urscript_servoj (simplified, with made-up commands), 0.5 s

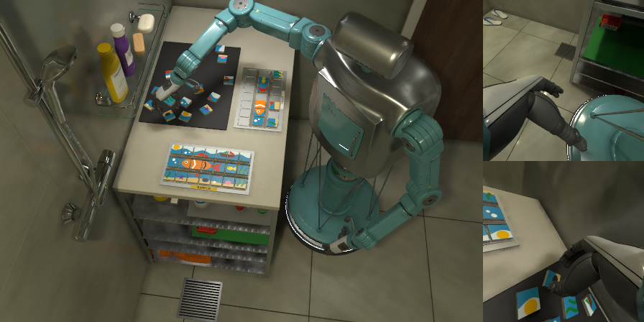R joints 99 75 -106 89 65 -44 44, 553 -501 878, 0 0 -100, 96 -27 0, 45, tips 15 17 125, 21 77 126, 4 76 125. L joints -8 18 -16 68 52 -37 1, 213 190 472, -42 -51 -75, -87 -3 50, 96, tips 15 12 123, 21 -106 124, 4 -106 125. Torso joints 262. Base. Camera 954 572 2219, -31 -44 -84, -82 57 0
right: servoj([1.7267, 1.3092, -1.8481, 1.5558, 1.1269, -0.7611, 0.7695])
right: rq_move(136)
right: set_thumb([0.015, 0.017, 0.125])
right: set_index([0.021, 0.077, 0.126])
right: set_middle([0.004, 0.076, 0.125])
left: servoj([-0.1427, 0.3056, -0.2758, 1.1801, 0.9064, -0.6378, 0.0183])
left: rq_move(0)
left: set_thumb([0.015, 0.012, 0.123])
left: set_index([0.021, -0.106, 0.124])
left: set_middle([0.004, -0.106, 0.125])
set_torso([0.262])
set_base([0.000, 0.000, 0.0000])

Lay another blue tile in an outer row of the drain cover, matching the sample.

right: servoj([1.6873, 1.2187, -1.8163, 1.4159, 0.9918, -0.9213, 1.1490])
right: set_middle([0.004, 0.076, 0.126])
